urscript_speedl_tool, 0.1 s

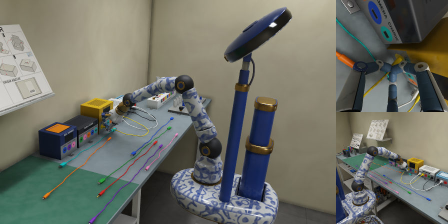R -300 730 1737, -54 79 29, -7 -38 92, 0, tips 0 -9 132, 4 3 128, -8 7 133. Base. Camera 1573, 3 33 94, 100 -8 0

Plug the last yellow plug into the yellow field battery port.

speedl(in_tool([0.000, 0.000, 0.000, 0.00, 0.00, 0.00]), a=5)
rq_move(238)
set_thumb([0.000, -0.041, 0.020])
set_index([0.042, 0.025, 0.021])
set_middle([-0.058, 0.029, 0.030])
set_base([0.000, 0.000, 0.00])
